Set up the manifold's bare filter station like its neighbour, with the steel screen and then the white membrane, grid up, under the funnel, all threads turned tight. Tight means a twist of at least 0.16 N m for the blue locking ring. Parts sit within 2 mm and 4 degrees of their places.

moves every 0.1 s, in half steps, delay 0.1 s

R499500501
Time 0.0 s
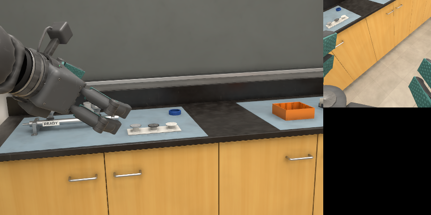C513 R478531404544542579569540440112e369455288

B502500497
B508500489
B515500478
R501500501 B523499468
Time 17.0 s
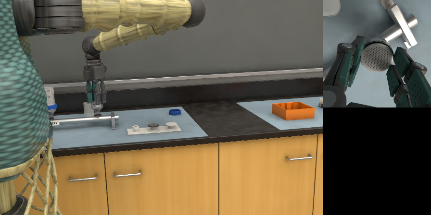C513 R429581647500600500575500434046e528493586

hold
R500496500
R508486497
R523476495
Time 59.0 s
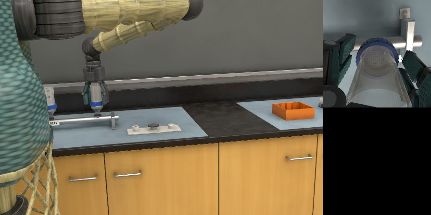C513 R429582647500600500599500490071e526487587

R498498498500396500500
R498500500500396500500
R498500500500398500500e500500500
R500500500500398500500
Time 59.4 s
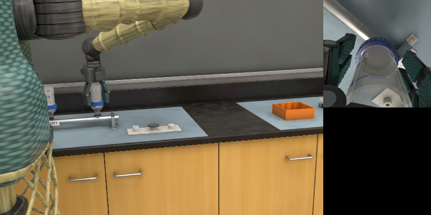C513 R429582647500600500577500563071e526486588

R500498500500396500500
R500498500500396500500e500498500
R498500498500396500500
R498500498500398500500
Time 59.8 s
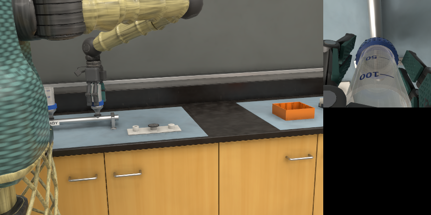C513 R429582647500600500510500599071e526486588

R498498500500396500500e498500502
R500498500500398500500
R500500500500398500500
R500500500500396500500e500500500
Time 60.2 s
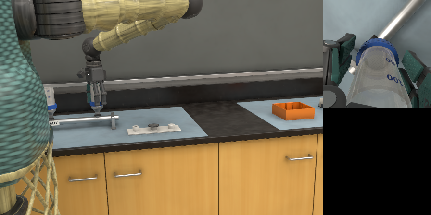C513 R429582647500600500437500578071e526485588

R498498500500396500500
R498498498500396500500
R498498498500398500500e500502500
R500500500500396500500
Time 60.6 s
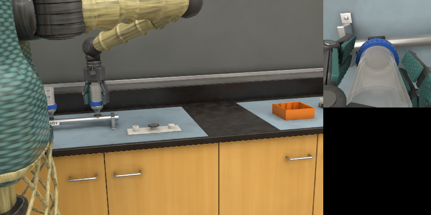C513 R429582647500600500401500511071e526484588

R500500500500398500500
R498500500500420500500
R498500500500462498500
hold
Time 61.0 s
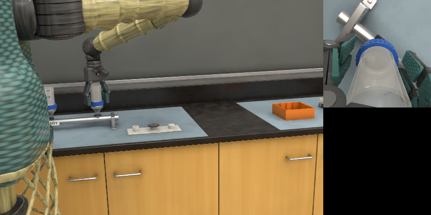C513 R429582647500600500418499443071e525484588

R500498498500500500500
R500500498
hold
hold
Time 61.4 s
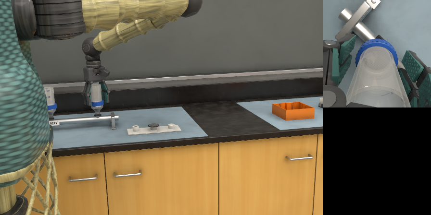C513 R429582647500600500420500440071e525484588

R498498500500500500482
hold
hold
hold
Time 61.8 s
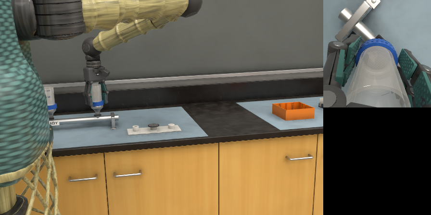C513 R429582647500600500420500440058e525484588

R500500500500508500500
R500500500500542500500e500506500
R500500500500580500500
R500500500500596500500
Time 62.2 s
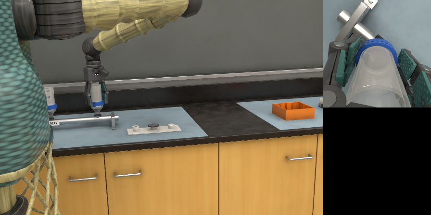C513 R429582647500600500413500451058e525484588

R500500500500600500500e500504500
R500500500500600500500
R500500500500600498500
R500500500500602498500e498504502
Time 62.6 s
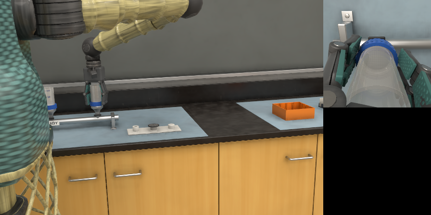C513 R429582647500600500403500523058e526485588

R502500500500602500500
R502500500500600500500
R502500500500600498500e498504502
R502500500500600498500
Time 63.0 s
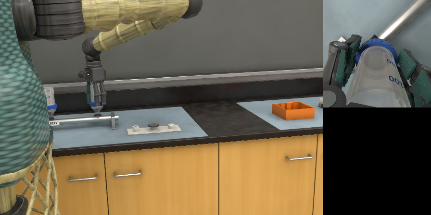C513 R429582647499600500446500584058e526485588

R502500500500600500500
R502500500500600500500
R502500498500600500500e500504500
R502500498500600500500
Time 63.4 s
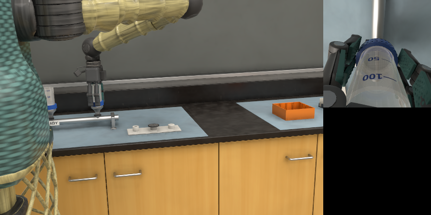C513 R429582647500600500518500598058e526485588

R502500498498600500500
R502500498498600500500e500506500
R502500498500602500500
R500500498500600500500
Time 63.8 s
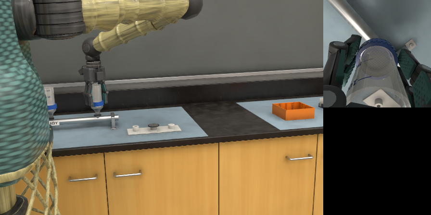C513 R429582647500600500581500558058e526486587

R500500498498600500500e498504502
R500500500498602500500
R500500500500602500500e500506500
R500500500500600498500
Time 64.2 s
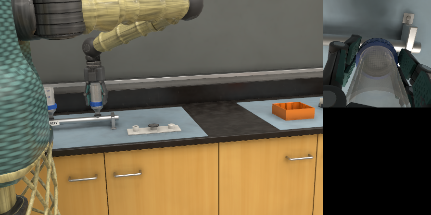C513 R429582647500600500599500486057e526487587

R500500500500600498500
R500500500500598500500e502504498
R500500500500578500500
R500500500500554498500
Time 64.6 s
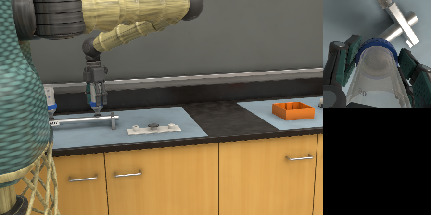C513 R429582647500600500563500422057e526487587

R500500500500530498500
hold
hold
R500500500500502500520
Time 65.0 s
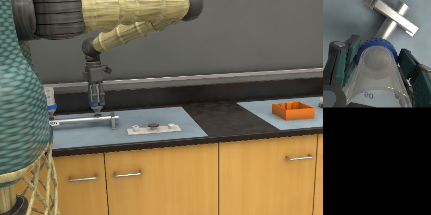C513 R429582647500600500542500409057e526487587

hold
hold
R498500500
R498498500
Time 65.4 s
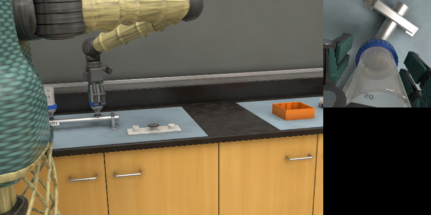C513 R429583647500600500541500409077e526487587

R498480500
R498454500
R498428500
R498410498e514468486
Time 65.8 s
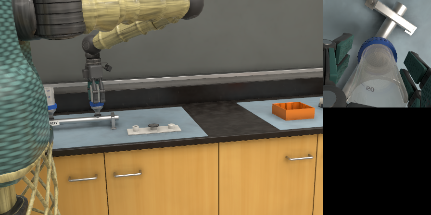C513 R429578648500600500541500409077e527485587

R501404496
R501406492
R499420474
R500436454
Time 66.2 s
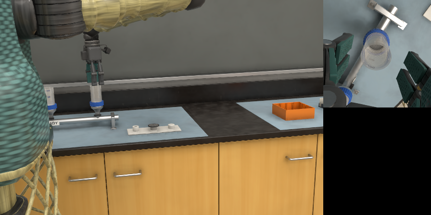C513 R429558646500600501541500409077e529477584

R503456446
R504476452e521496476
R502490470e512504487
hold
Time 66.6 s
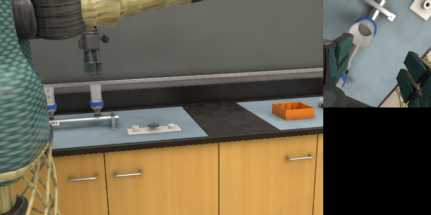C513 R430548636500600501541501409077e534473578

R498500500
hold
hold
hold
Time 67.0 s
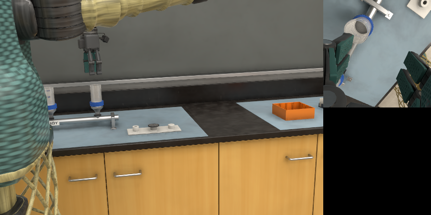C513 R430548635500600500541500409077e534473578

hold
hold
hold
hold
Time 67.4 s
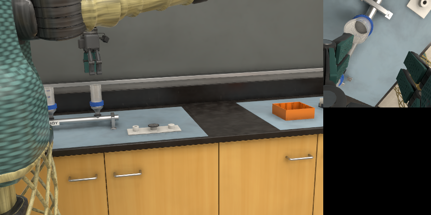C513 R430548635500600500541500409077e534473578

hold
hold
R498500500
hold
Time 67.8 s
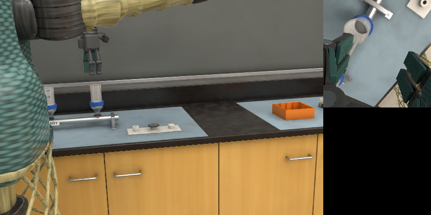C513 R430548635500600500541500409077e534473578

hold
hold
hold
hold
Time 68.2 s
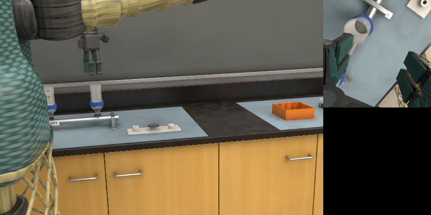C513 R430548635500600500541500409077e534473578

done
